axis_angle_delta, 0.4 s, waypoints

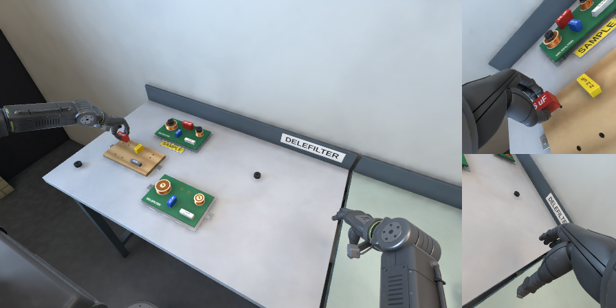R 524 -473 153, 0 0 -100, 86 50 0, 81, tips 13 -10 103, 18 89 104, 3 90 105, -11 90 102, -24 88 86. L 600 402 62, 0 0 -100, -100 0 0, 18, tips 13 -23 104, 20 -53 105, 5 -53 104, -8 -34 52, -17 -33 47. Base. Camera 144 -328 731, 62 30 -72, 46 -89 2

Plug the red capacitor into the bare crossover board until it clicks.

right position: 0.0 0.0 0.0; rotation: 0.81 0.58 -0.08 0.1
left position: 0.0 0.0 0.8; gripper: 0.3; thumb: 0.1 -1.1 -0.3; index: -0.1 0.7 -0.2; middle: 0.0 0.5 -0.2; ring: 0.0 0.0 -0.3; little: 0.0 0.0 -0.3
base: 0.0 0.0 0.0
